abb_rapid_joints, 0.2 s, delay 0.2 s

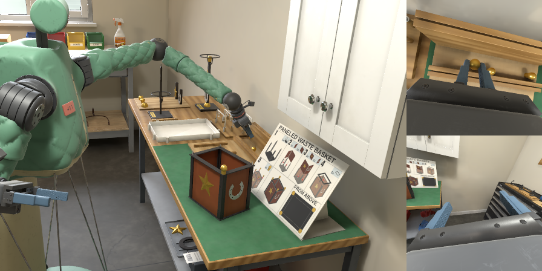R joints -19 19 77 143 86 -68 136, 346 -626 342, 100 3 -7, 6 -90 42, 110. L joints 100 65 -120 101 -122 54 71, 839 529 85, 49 19 -85, 36 -93 0, 22. Torso joints 667. Camera 727 -1422 846, -6 93 -37, 100 8 5
T_ROB_R: MoveAbsJ [-19.1,19.4,77.5,143.2,86.4,-68.5,136.2], vmax, fine, tool0;
T_ROB_R: g_MoveTo 110.0;
T_ROB_L: MoveAbsJ [100.4,65.2,-120.0,100.6,-122.1,54.0,71.4], vmax, fine, tool0;
T_ROB_L: g_MoveTo 22.4;
Set_torso [666.6];

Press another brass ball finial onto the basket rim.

T_ROB_R: MoveAbsJ [-19.1,19.5,77.5,143.3,86.3,-68.5,136.5], vmax, fine, tool0;
T_ROB_L: MoveAbsJ [102.6,60.4,-119.4,106.2,-122.4,59.0,77.0], vmax, fine, tool0;
T_ROB_L: g_MoveTo 0.0;
Set_torso [665.5];
